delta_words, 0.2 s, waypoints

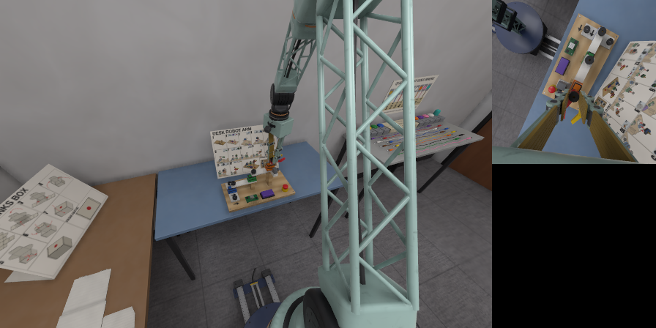R 147 605 742, 0 100 0, -60 -1 80, 26. Base. Camera 826, 0 66 75, 100 0 0

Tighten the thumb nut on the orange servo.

R up 1 cw 38 close 26 B500500500
